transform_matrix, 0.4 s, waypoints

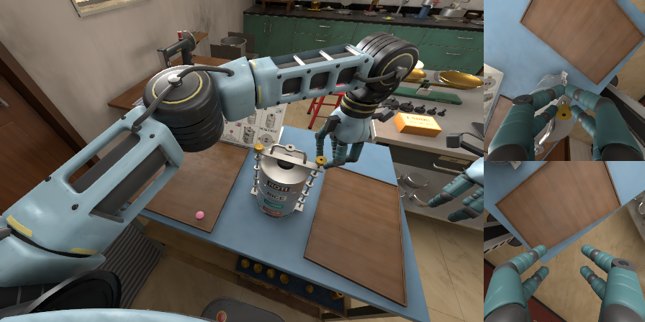R 439 -351 232, 0 0 -100, 74 -67 0, 48, tips 19 -32 131, 19 32 131, -19 33 131, -19 -32 131. L 486 -104 247, 0 0 -100, -89 -45 0, 0, tips 19 7 129, 19 -6 128, -19 -18 131, -19 17 131. Base. Head 16 48. Camera 130 19 581, 64 18 -75, 27 -96 0
right matrix: 0.674 0.739 -0.001 0.439 0.739 -0.674 0.001 -0.351 0.001 -0.001 -1.000 0.232; gripper: 0.048; thumb: 0.019 -0.032 0.131; index: 0.019 0.032 0.131; middle: -0.019 0.033 0.131; ring: -0.019 -0.032 0.131
left matrix: 0.454 -0.891 -0.004 0.486 -0.891 -0.454 -0.001 -0.104 -0.001 0.004 -1.000 0.247; gripper: 0.000; thumb: 0.019 0.007 0.129; index: 0.019 -0.006 0.128; middle: -0.019 -0.018 0.131; ring: -0.019 0.017 0.131
base: 0.000 0.000 0.000
head: 0.276 0.839

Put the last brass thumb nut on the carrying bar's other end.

right matrix: 0.673 0.740 0.002 0.439 0.740 -0.673 -0.004 -0.352 -0.001 0.004 -1.000 0.232; gripper: 0.049; thumb: 0.019 -0.033 0.131; ring: -0.019 -0.033 0.131
left matrix: 0.453 -0.891 -0.002 0.485 -0.891 -0.453 -0.002 -0.105 0.001 0.003 -1.000 0.244; gripper: 0.004; thumb: 0.019 0.011 0.130; index: 0.019 -0.011 0.129; middle: -0.019 -0.012 0.129; ring: -0.019 0.012 0.129
base: 0.000 -0.001 0.001
